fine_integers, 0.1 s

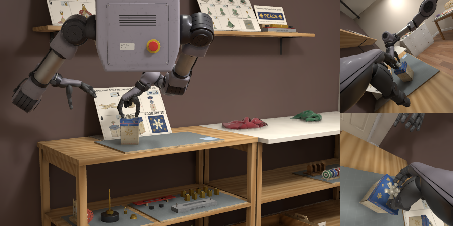R 615 58 153, 14 -1 -99, 4 100 0, 49, tips 15 13 124, 23 79 126, 5 76 125, -12 43 56, -28 40 51. L 491 268 231, 16 -39 -91, -34 84 -42, 96, tips 15 12 123, 26 -106 124, 5 -106 125, -16 -106 122, -40 -101 104. Base. Camera -1770 -32 443, 99 -4 -12, -5 -100 0
61480,5848,15295,595,30023,-71,4912,1522,1332,12425,2334,7854,12554,500,7634,12483,-1175,4257,5585,-2779,4036,5058,49068,26779,23107,-5772,29356,-6438,9600,1498,1200,12269,2596,-10585,12424,500,-10614,12537,-1609,-10613,12224,-3955,-10123,10362,0,0,0

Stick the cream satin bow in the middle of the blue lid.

61605,5855,14628,603,30002,-63,3420,1557,2538,12321,2433,7251,12472,400,7130,12403,-1159,4221,5618,-2748,4003,5079,49091,26777,23122,-5771,29355,-6441,9600,1495,1287,12301,2576,-10687,12390,500,-10628,12536,-1582,-10615,12226,-3959,-10243,10252,-1,-1,0
